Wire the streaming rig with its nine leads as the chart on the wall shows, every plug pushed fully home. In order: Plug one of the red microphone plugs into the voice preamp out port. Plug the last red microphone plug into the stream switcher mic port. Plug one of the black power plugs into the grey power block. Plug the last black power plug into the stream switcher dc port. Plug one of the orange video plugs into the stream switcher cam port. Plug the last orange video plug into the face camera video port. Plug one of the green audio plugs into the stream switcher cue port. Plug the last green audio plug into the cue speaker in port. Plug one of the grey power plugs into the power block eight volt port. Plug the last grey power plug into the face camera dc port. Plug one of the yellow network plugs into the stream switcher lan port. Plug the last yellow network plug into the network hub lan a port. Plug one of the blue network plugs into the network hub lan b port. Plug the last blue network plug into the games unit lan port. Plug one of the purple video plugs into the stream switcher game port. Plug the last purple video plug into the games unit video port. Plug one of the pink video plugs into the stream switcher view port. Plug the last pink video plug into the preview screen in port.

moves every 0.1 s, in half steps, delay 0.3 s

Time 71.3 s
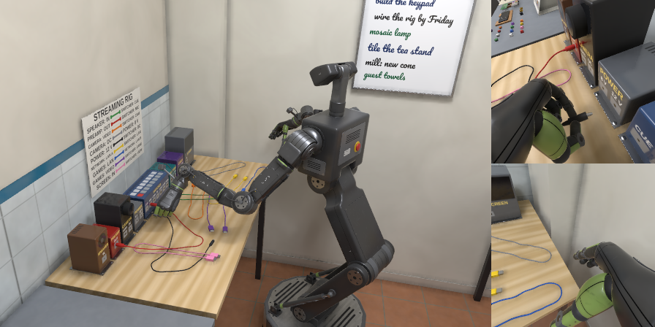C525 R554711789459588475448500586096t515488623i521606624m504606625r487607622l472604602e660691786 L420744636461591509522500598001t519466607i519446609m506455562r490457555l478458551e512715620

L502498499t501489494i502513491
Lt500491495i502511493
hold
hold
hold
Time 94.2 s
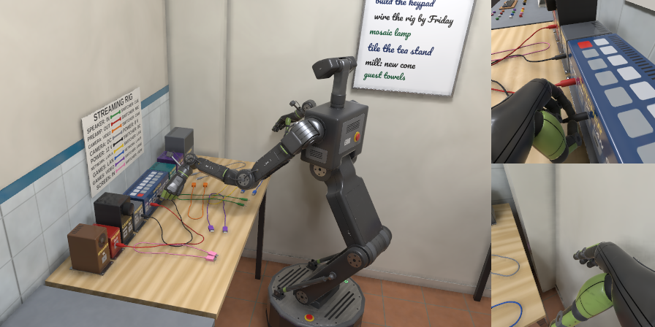C525 R560711818459588475448500585096t515488623i521606624m504606625r487607622l472604602e636727785 L416748681447584508515501599000t516464605i519444607m507455563r490457556l478458551e514713669

Lt503489494i502511493m500500503r500501502l500501501
Lt502499500i500500498m500501506r500501504l501501503
Lt502506502i498492500m500501510r500504507l501502507
Lt502508503i496491500m500501508r500502508l500501505
Lt502508502i498491500m500500506
Lt500503500i498497500r500499504l500500502
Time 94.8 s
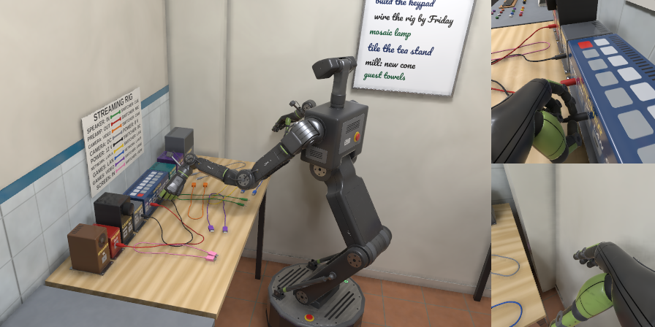C525 R560711818459588475448500585096t515488623i521606624m504606625r487607622l472604602e636727785 L416748681447584508515500599000t516464605i521442608m507456567r490458559l479459553e514713669

Lt500500499i499500500
L505496497
L507482497i500501500r499500501l500500501
L513466497
L526458494r500501500l500501501
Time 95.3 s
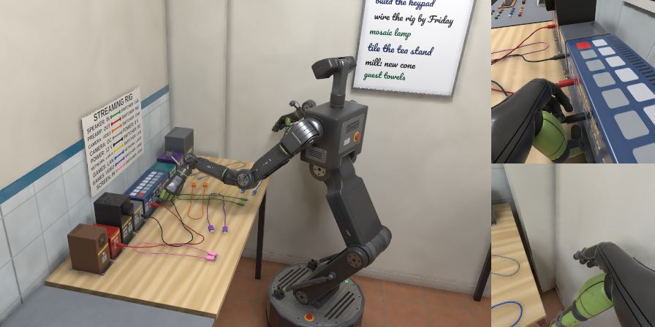C525 R560711818459588475448500585096t515488623i521606624m504606625r487607622l472604602e636727785 L416748681447584508515500599012t518472607i517434608m507457574r490459566l479460558e514713669

L541456491r500500499
L557462486
L567468485
L572474484
L570478483
